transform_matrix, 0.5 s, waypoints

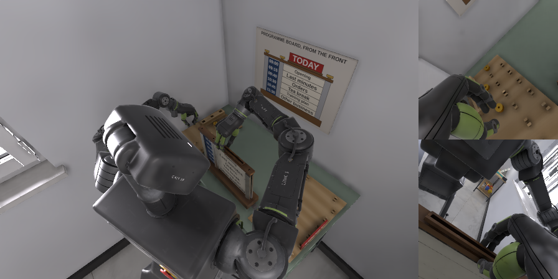R 404 84 253, -25 13 -96, -89 35 28, 18, tips 14 30 124, 24 63 125, 7 63 125, -10 43 56, -22 42 51. L 542 380 144, 0 0 -100, -86 50 0, 16, tips 15 -31 124, 23 -62 126, 6 -62 126, -10 -40 66, -21 -39 59. Base. Camera -80 -245 939, 52 44 -73, 53 -84 -12
right matrix: -0.370 -0.893 -0.255 0.404 -0.929 0.348 0.130 0.084 -0.028 0.285 -0.958 0.253; gripper: 0.018; thumb: 0.014 0.030 0.124; index: 0.024 0.063 0.125; middle: 0.007 0.063 0.125; ring: -0.010 0.043 0.056; little: -0.022 0.042 0.051
left matrix: -0.503 -0.865 0.002 0.542 -0.865 0.503 0.000 0.380 -0.001 -0.002 -1.000 0.144; gripper: 0.016; thumb: 0.015 -0.031 0.124; index: 0.023 -0.062 0.126; middle: 0.006 -0.062 0.126; ring: -0.010 -0.040 0.066; little: -0.021 -0.039 0.059
base: 0.000 0.000 0.000

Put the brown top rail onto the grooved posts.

right matrix: -0.377 -0.893 -0.247 0.404 -0.926 0.354 0.136 0.084 -0.034 0.279 -0.960 0.247; gripper: 0.003; thumb: 0.017 0.049 0.118; index: 0.022 0.054 0.123; middle: 0.006 0.054 0.122; ring: -0.010 0.044 0.056; little: -0.021 0.042 0.050
left matrix: -0.503 -0.864 0.002 0.542 -0.864 0.503 0.000 0.380 -0.001 -0.001 -1.000 0.145; gripper: 0.017; thumb: 0.016 -0.031 0.124; middle: 0.006 -0.063 0.126
base: -0.001 0.000 0.000
